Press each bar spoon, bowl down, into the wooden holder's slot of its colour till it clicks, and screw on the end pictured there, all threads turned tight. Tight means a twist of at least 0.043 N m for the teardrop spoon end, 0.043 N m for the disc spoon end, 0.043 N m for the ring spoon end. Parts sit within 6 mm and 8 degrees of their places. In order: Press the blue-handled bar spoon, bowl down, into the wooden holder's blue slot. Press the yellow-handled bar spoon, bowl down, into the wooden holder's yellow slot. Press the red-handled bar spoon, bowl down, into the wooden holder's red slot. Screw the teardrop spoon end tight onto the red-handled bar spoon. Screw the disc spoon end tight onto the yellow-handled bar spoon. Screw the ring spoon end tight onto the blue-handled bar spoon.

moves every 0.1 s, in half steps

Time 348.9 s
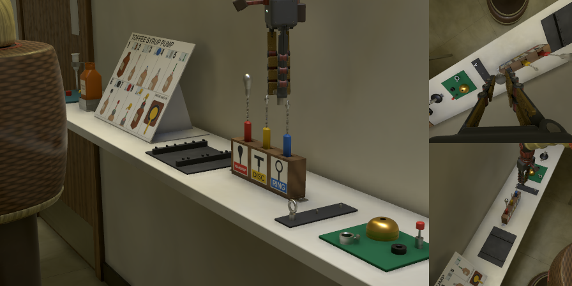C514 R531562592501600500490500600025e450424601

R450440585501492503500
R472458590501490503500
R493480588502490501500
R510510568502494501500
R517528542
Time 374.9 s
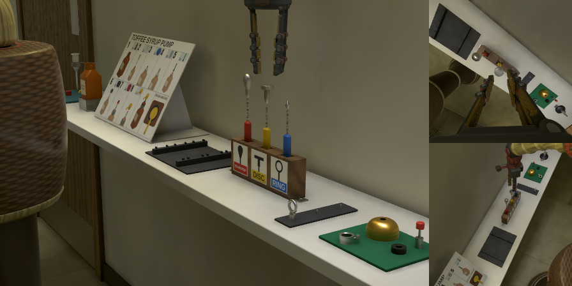C514 R527554612500600500595500469030e445419611

R499486410500470500500
R503522401500470500500
R505550402499470502500
R507560407497470501500
R506564415498468499500
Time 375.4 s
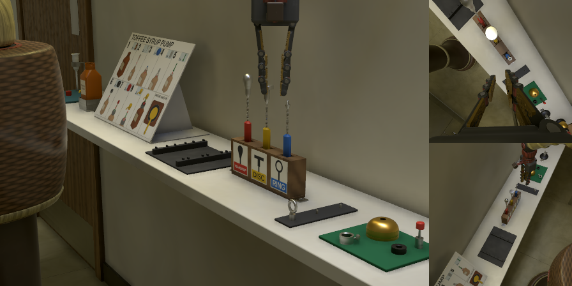C514 R530564587499600500600501496024e450424599

R504568419499468497500
R505572422499466497500
R508576425498464499500
R513582429498464499500
R513584434498464499500
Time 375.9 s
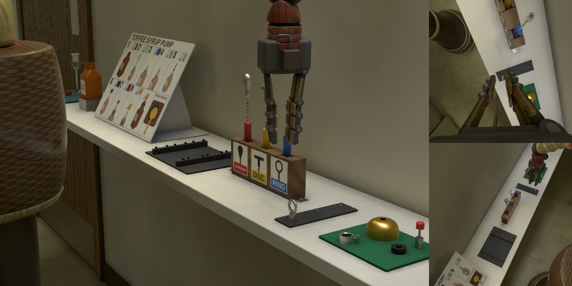C514 R532584567499600501596501527024e459439587

R513580445499464497500
R513572455499468497500
R511562470499472497500
R510550482499478497500
R505534493497484497500
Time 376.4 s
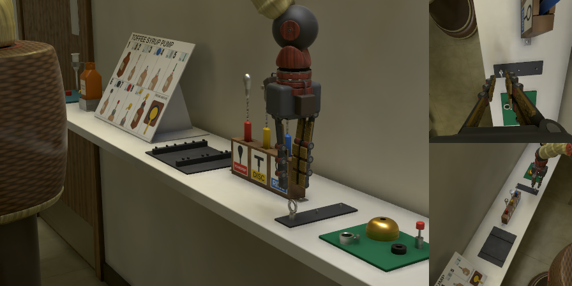C514 R536602558499600501586500550024e466455580

R503520499498490499500
R499508502498496499500
hold
hold
hold
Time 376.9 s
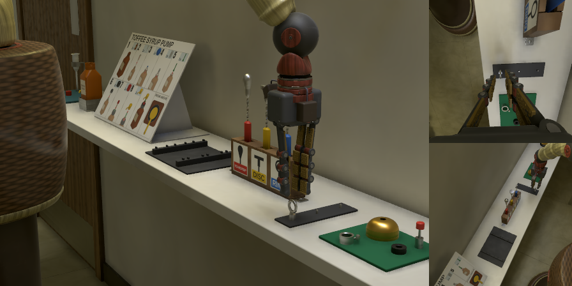C514 R536604558500600500585500553024e467458580

R496514500
R496534500
R496542500
R500534500501500498500
R498518499
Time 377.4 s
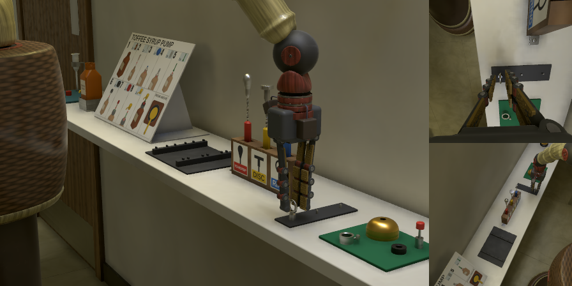C514 R537613558500600500585500553024e469464579

hold
hold
R497494501500500500476
hold
hold
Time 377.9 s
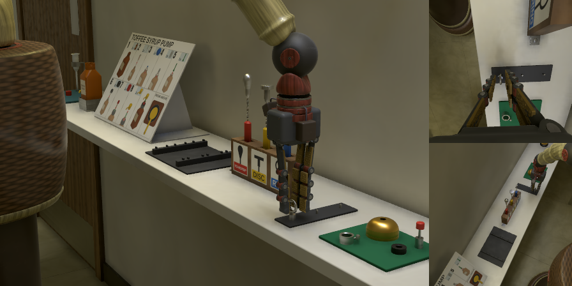C514 R536613558500600500585500553024e469465579

hold
hold
hold
R496496500
hold
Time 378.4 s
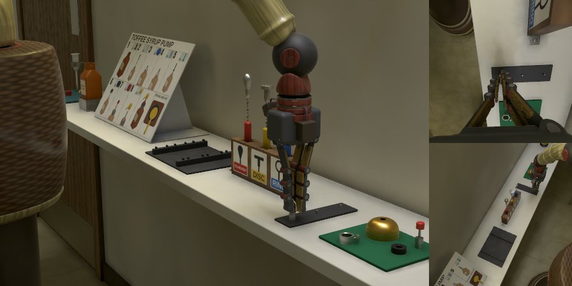C514 R536613558500600500585500553005e469465579

hold
hold
hold
hold
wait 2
R497482501
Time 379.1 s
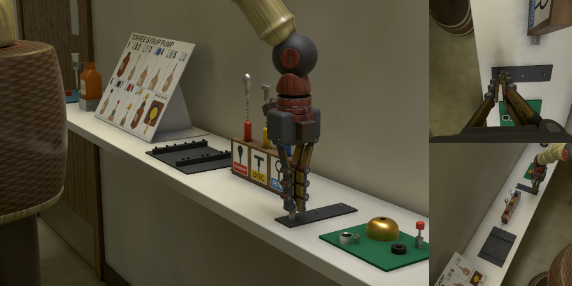C514 R536613558500600500585500553004e469465579

R497468501
R498456499
R494452504
R497432518500502500500
R495412537
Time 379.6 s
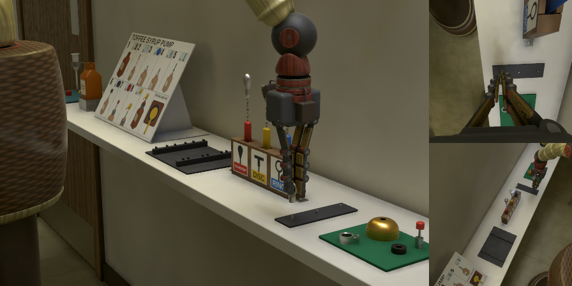C514 R536602560500600500585500553004e466456581

R493402551500502500500
R489404556502502501500
R488406558
R490406559
R491408561
